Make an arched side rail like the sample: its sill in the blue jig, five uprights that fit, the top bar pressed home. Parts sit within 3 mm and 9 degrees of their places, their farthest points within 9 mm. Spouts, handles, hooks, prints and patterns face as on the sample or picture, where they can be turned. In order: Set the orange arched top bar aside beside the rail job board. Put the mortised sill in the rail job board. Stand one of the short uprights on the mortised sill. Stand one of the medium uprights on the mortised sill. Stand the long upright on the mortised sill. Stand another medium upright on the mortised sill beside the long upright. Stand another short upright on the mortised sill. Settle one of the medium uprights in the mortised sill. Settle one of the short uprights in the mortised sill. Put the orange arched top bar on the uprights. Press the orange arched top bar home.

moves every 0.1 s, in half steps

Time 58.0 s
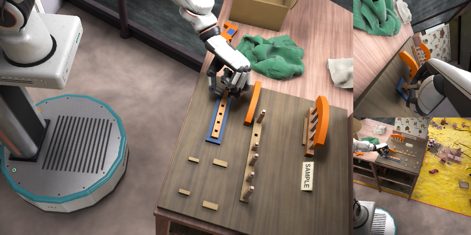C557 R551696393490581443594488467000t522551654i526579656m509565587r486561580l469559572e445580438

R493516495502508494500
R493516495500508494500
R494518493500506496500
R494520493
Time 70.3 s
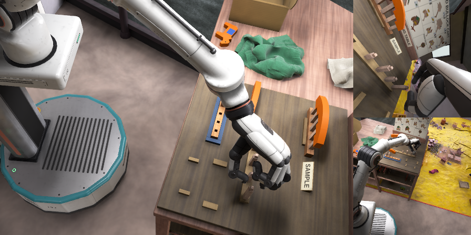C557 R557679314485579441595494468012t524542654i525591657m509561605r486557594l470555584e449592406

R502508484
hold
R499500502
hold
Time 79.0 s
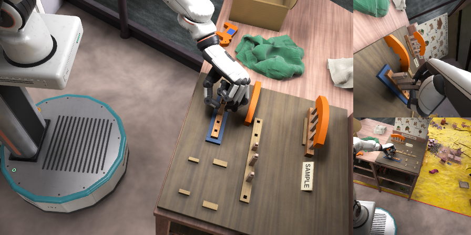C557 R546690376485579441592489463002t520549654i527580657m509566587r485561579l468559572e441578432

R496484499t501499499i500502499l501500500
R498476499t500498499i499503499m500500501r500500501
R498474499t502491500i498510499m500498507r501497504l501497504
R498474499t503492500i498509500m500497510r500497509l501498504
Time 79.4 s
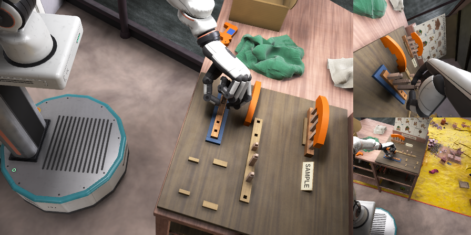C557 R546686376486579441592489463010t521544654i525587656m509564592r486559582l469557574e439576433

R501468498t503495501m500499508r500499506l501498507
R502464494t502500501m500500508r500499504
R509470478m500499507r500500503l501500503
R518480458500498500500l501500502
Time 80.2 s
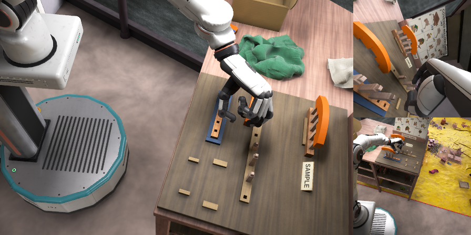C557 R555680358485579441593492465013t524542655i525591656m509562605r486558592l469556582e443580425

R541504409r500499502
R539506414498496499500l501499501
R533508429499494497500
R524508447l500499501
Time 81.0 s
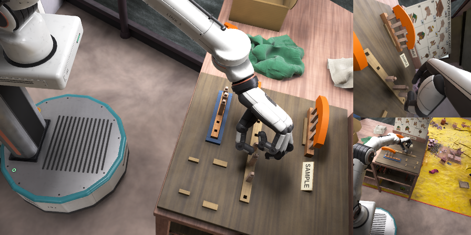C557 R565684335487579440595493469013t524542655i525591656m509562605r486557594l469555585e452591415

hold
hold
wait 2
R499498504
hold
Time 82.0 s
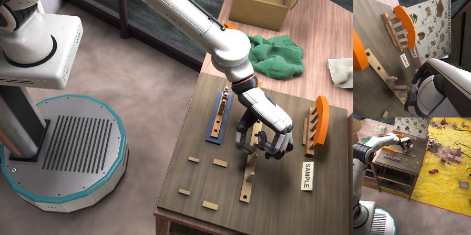C557 R565684336487579440595492470013t524542655i525591656m509562605r486557594l469555585e452591415

R496524499502500501500
R496528500t500503500i500498501
R497524501501498498500t500505500i500496501
R497516501501498498500i500495500
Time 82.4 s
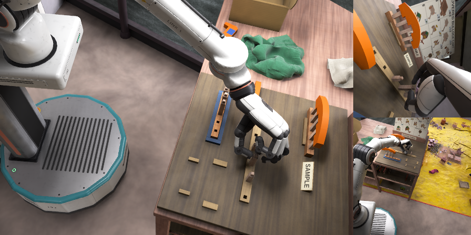C557 R565690336488579441595492470008t524546655i525589657m509562605r486557594l469555585e454593414

R496508499t501503500i501494500
Rt500502500i501494500
Rt500502500i501495500
Rt500503500i501494500
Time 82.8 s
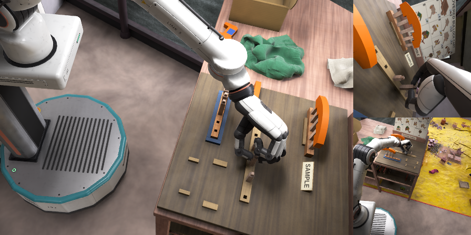C557 R565691335488580441595493470002t524548655i526582657m509562605r486557594l469555585e454593413

Rt500504500i500494500
Rt500500499i500498499
Rt500502498i500498498r500500499l501500499
Rt501505497i501495496m500500496r500500496l501501497
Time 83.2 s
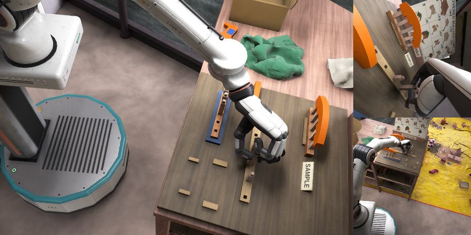C557 R565691335488580441595493470001t524549655i526580657m509562605r486557594l470555585e454593413

R499496502t501508496i501493496l501501496
R499488502t501507497m500500495r500500496l501501496
R497480501t501507497i501493497m500500495r500500496l501501496
R493470508t501507498r500500496
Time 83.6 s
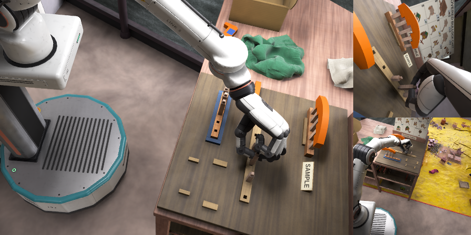C557 R565688335488580441595493470000t524550654i526579656m509562598r486557588l470557579e453592414

R487468518m500500496r500501496l500501497
R475470538m500500496r500501496l500501497
R461478558500502500500
R450484575m500500496r500501496l500501497
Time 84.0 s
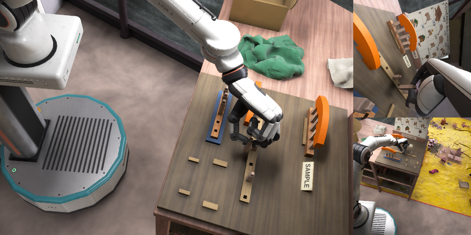C557 R559683345488580441595492470000t524550654i526579656m509562594r486558584l470558575e448585418

R444488586500502500500m500501496l500501497
R441492587500502500500
R445496584m500502498r499502498l500501498
R452502569
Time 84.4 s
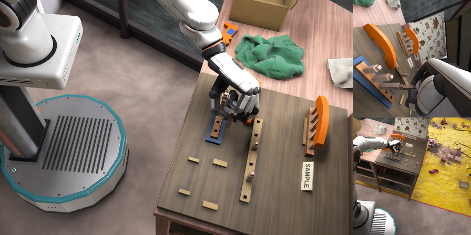C557 R548682363489579440595490470000t524550654i526579656m509564590r486559580l469559572e438576427

R463510552501504503500
R477516532r500502499
R488516515
R495510502
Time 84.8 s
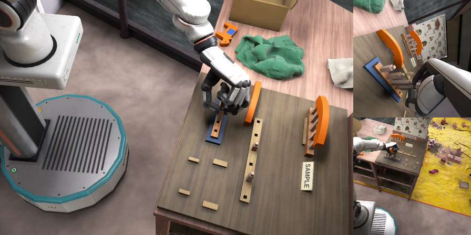C557 R544685369488579441594491468000t524550654i526579656m509564589r486561579l469560572e436574430

hold
hold
hold
R496502500501500498500
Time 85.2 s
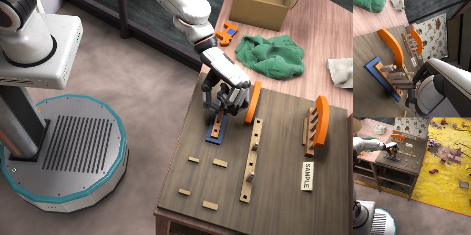C557 R544685369487580441594491468000t524550654i526579656m509564589r486561579l469560572e436574430

R496504500499500497500
R496506499
R498508499
R496508499
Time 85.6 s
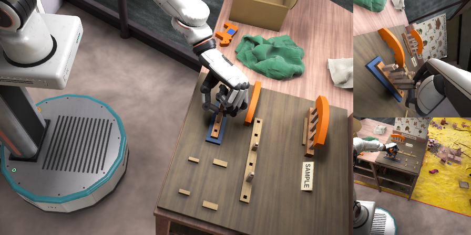C557 R544687369488579440594490468000t524550654i526579656m509564589r486561579l469560572e436575430

R497506501
hold
R498502499
hold
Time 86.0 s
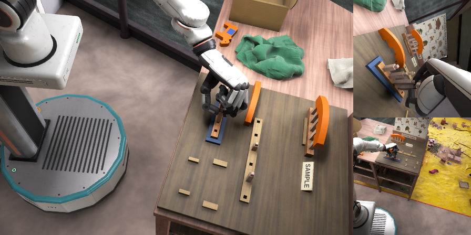C557 R544687369488579440594490468000t524550654i526579656m509564589r486561579l469560572e437575429

hold
R496508500500502500500t501508497i502491496l500500501
R496516500500504500500t502513494i503487493r499500501
R496520499500504500500t502514494i503486492r499500500
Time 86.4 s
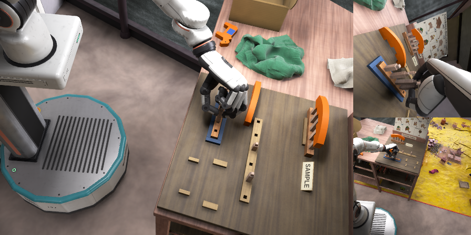C557 R544689369487580441594490467000t524551654i527578656m509564589r485561580l468560572e438575429

R496520499501504498500t502515494
R496518499503506499500
R494520500
hold
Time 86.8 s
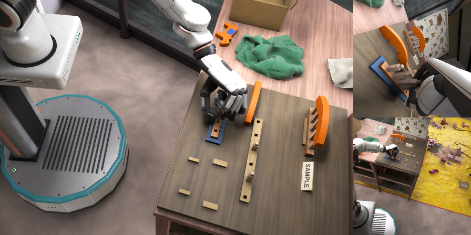C557 R544691369486580442593490464000t522551653i527578655m509564589r485561580l468560573e440577429

R496510499
hold
hold
R495508496507502498500t506514494i502487494
R494508493517502496500
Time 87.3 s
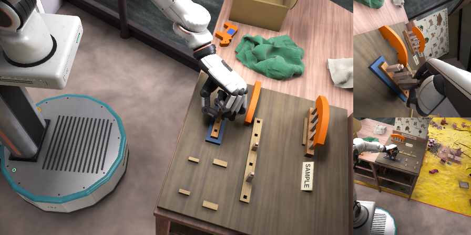C557 R544692369487582444592490463000t522551653i527578655m509564589r485561580l468560573e439577429

R492508488524502494500
R491510490524500492500
R494512493515500495500
R494516498
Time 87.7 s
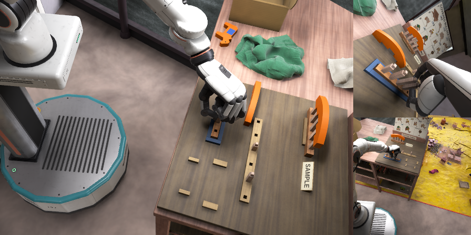C557 R543692368491590456592490462000t522551653i528578655m509564589r485561580l468560573e436575426

R496516500
hold
hold
R496518500
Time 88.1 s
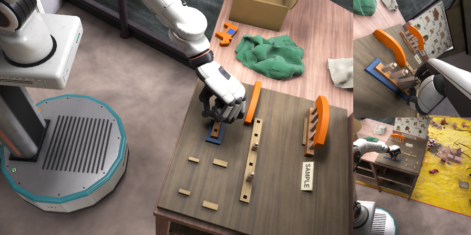C557 R543694367491590457592491461000t524557651i528573654m509564589r485561580l468560573e437575426

R498510499t501508497i500492496m500500499l501500499
R497508501499500497500t502509497i501491496
R496508500t500501503i499501503m499497516r501496514l502496512
R496508499499500497500
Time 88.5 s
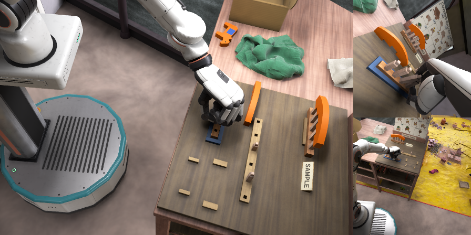C557 R543696367491590457592490461000t524557653i528573655m509563592r486559582l469558574e437576425

R498508499t500502502
R498504499t501504498i500496498m500501503r500500502l500500502
Rt502507496i501491495m500500496r500500496l500500497
Ri501492496l501501496
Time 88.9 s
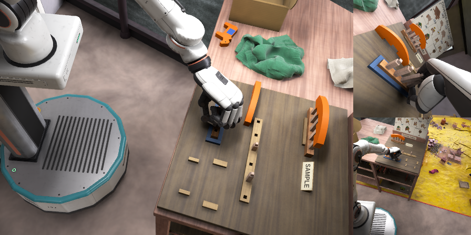C557 R543698367492590457592489461000t524557654i527575657m509561604r486557593l470556584e438576425

Rm500500495r500500496
Ri501494497r500500497l501501498
R499492502503498499500t501501498i500500498m500500499r500500499l501500500
R499486502507496498500t501492501i499510499m500500503r500500503l500500502
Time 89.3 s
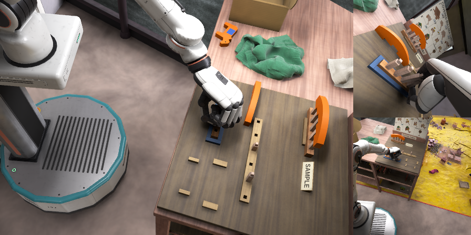C557 R543698367492590457592490462000t524557654i527574656m509561599r486557588l470557580e438576425

R499482502510494497500t501486501i498516500m500500506r500500503
R502482501510494497500t500487501i498515501m500499504r500500503l500500503
R502482501510496497500t500492500m500500503r500500503l500500502
R501482503511496498500m500501502l500499502
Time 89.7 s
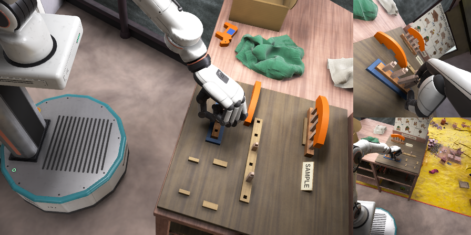C557 R543694368495593463593490465010t524544655i525590657m509561604r486557592l470556583e435574424

R500484504510496497500
R501486509507496498500l500499501
R503494514
R504496517
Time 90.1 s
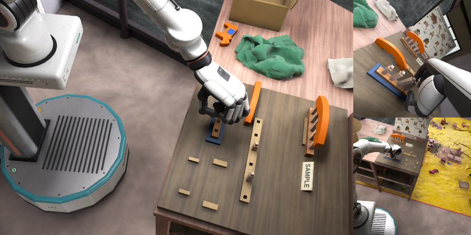C557 R544692370497595468594491467012t524542654i525591657m509562606r486557593l470555584e433573424

R502500518
R501498515
hold
R499498504501500498500
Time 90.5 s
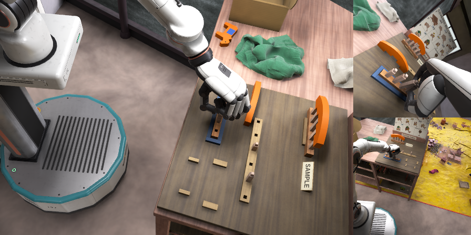C557 R545692373497595468594491467012t524542654i525591657m509562606r486557593l470555585e433573425

hold
hold
Rt500503500i500497500
Rt500505500i501495500
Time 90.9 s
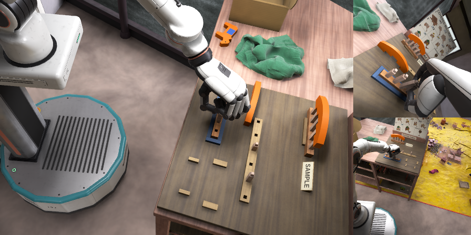C557 R545692373498595468594491467010t525544654i525590657m509562606r486557593l470555585e433573425

R498498499i501495500
Rt500503500i501495500
Rt500502500i500495500
Rt500502500i500495500
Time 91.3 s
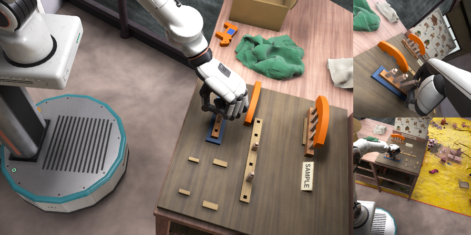C557 R545692373498595468594491467003t525548655i526583657m509562606r486557593l470555585e433573425

Rt500503500i500495500
Rt500503500i501495500
Rt500499500i500499500
Rt500502499i500497498m500500499r499500499l500500499
Rt501505497i501495496m500499495r499500496l501501497
Rt501507497i501493496r500500496l501501496
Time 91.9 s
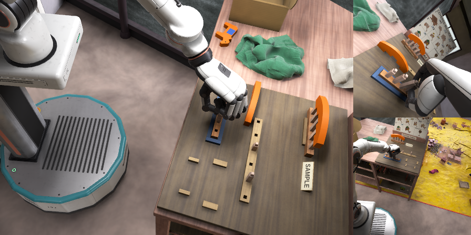C557 R545692373498595468594491467000t525549654i526580656m509562604r486557592l470555583e433573425

Rm500500495r500500496l501501496
Rt500507497i501493497m500500495r500500496l501501496
Rr500501496
Rm500500496r500501496l500501497
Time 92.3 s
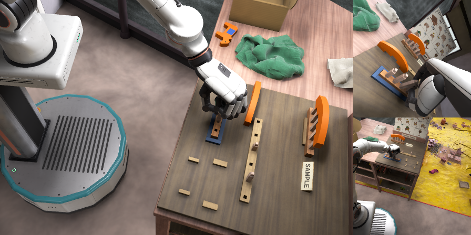C557 R545692373498595468594491467000t524550654i526579656m509561597r486557587l470557578e433573425

Rt501507498m500500496r500501496l500501497
R496498499493500502500
R495498496487500501500m500500496r500501496l500501497
R496498494483500500500
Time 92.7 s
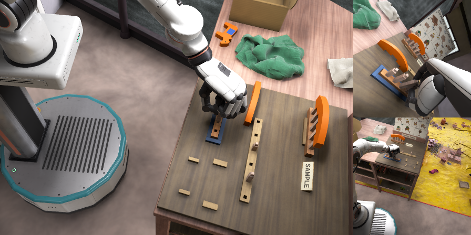C557 R545692372497593464594490467000t525550654i526579656m509562593r486558582l470558575e433573426

R495498492481500499500t501507497m500501497r499502498l500501497
R495500492483500500500
R496498494485500499500m500502498r499502499
hold
